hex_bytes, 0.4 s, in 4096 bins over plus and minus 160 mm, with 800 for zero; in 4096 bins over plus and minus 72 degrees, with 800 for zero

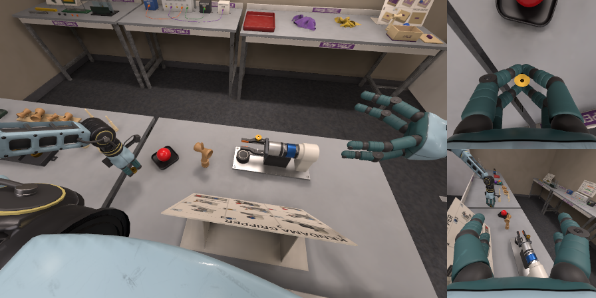R 283 258 250, -84 20 51, 47 -21 86, 112, tips 19 -66 131, 19 66 131, -19 66 131, -19 -66 131. L -353 582 324, 1 100 2, 81 0 -59, 0, tips 19 7 131, 19 -5 131, -19 -5 131, -19 7 131. Base. Camera 1481, 0 81 59, 100 0 0

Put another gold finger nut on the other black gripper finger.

800800800800800800000800800800800800800800800800800800800A95AD74F580486A4C1FFF800800800800800800800800800800800800800800800
